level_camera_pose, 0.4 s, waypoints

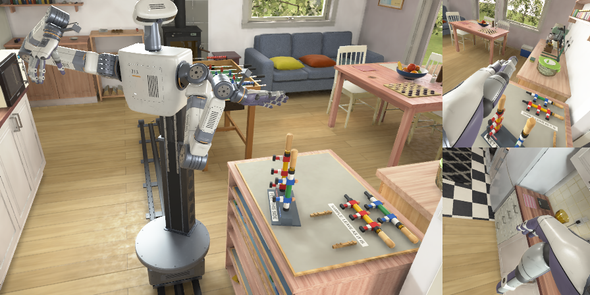R -643 397 1236, 0 100 0, -33 0 -94, 96, tips 15 -12 123, 21 106 124, 4 106 125, -13 107 122, -28 104 102. L 207 476 1086, 67 64 -38, -58 12 -81, 30, tips 56 -103 75, 26 -143 98, 4 -153 102, -18 -144 98, -40 -123 85. Base. Camera 932, 1 49 87, 100 -2 0
R339599559500600500467500406096t500500500i500500500m500500500r500500500l500500500 L552619521567564462442512419030t500500500i500500500m500500500r500500500l500500500 B500500500

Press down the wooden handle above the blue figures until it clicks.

L553627521561576477445519418029t499499499r500499500l499500500
